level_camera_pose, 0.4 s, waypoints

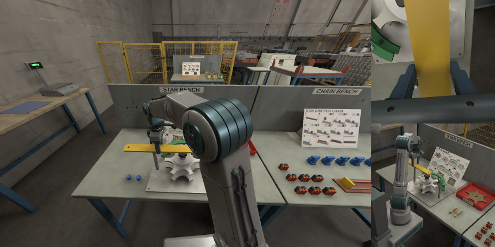R -133 455 461, 0 100 0, -3 0 -100, 49. Base. Camera 688, 0 56 83, 100 0 0
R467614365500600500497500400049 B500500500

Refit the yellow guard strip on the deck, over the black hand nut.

R490611372500600500497500400038
